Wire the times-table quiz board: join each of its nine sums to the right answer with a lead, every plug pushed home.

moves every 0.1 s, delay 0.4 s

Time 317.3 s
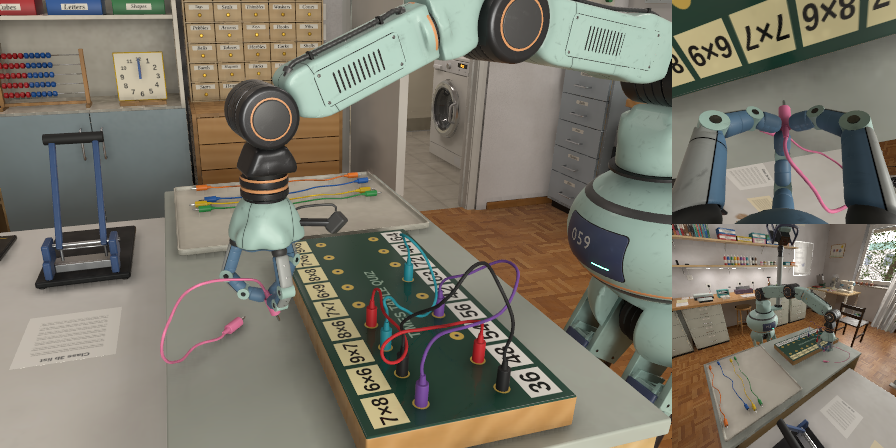C522 R480594411500600500450500414009t500488631i512508633m489504631e556510447

R548498511500500499500
R546503511
R540508510t500503498i492498496m509496493
R526514506
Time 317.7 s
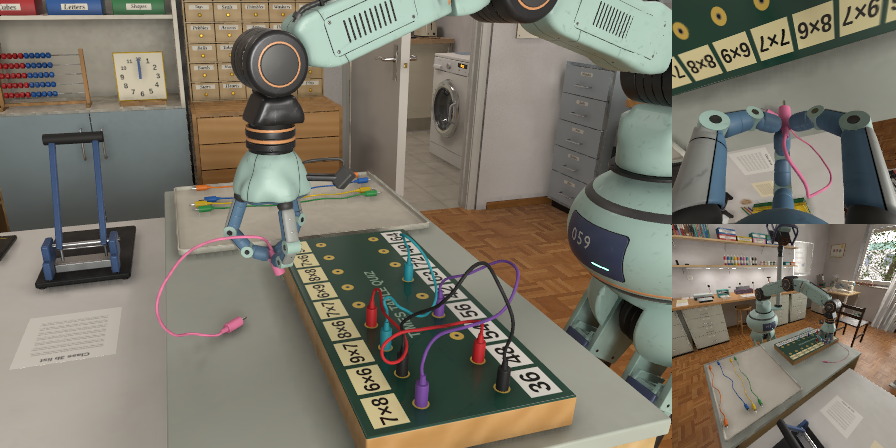C522 R486580413499600500450499414009t500488631i512508633m489504631e561492449

R512518502
R504514501
hold
Rt500502499i493499497m508496494
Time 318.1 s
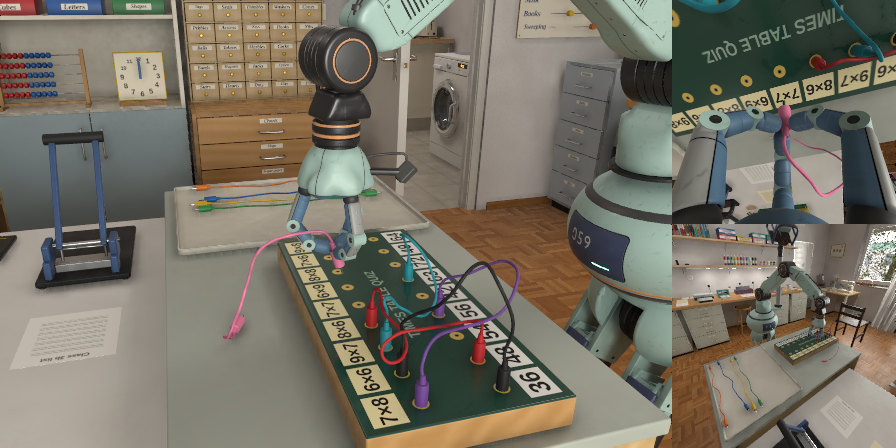C522 R505581417499600499450499414009t500488631i512508633m489504631e572472452

R500500500t500501499i495500498m507497494
hold
hold
Rm507497494
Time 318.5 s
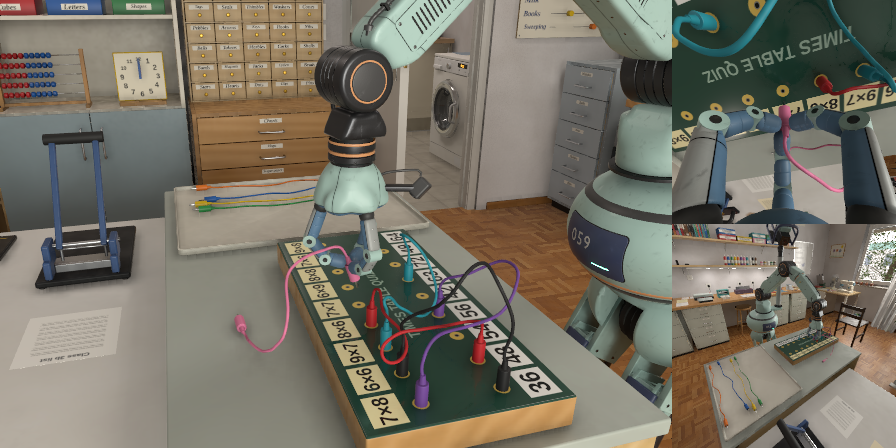C522 R508586418500600500450500414009t500488631i512508633m489504631e572473451

R500503500
R502509501
R502512501
R501511500t500501500
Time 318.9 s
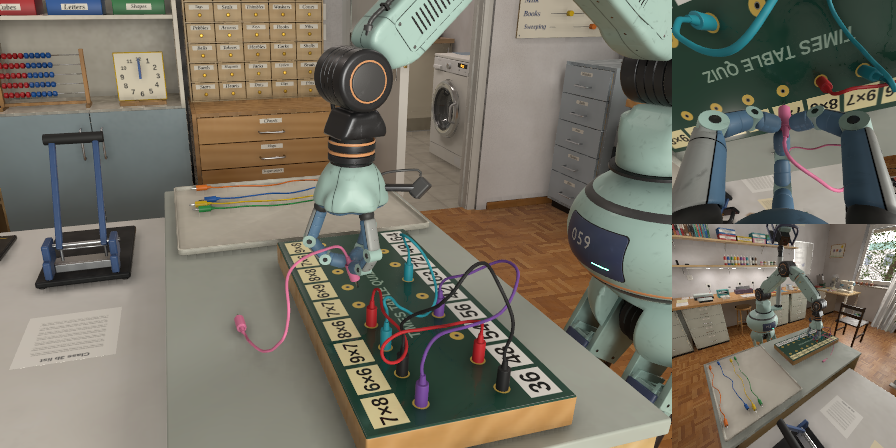C522 R508586418500600500450500414009t500488631i512508633m489504631e572473451

R500508500
R500504500
Ri496500498
hold
